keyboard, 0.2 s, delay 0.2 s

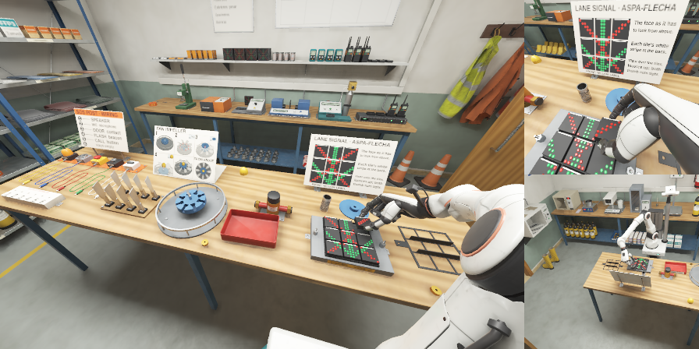R 418 569 458, -56 83 -3, 24 20 95, 31, tips 21 31 176, 21 103 178, 9 64 89, -14 60 80, -31 59 72. Base. Camera 656, 0 59 81, 100 0 0

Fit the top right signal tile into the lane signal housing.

> d1 f16 s1 i1 j1 x15
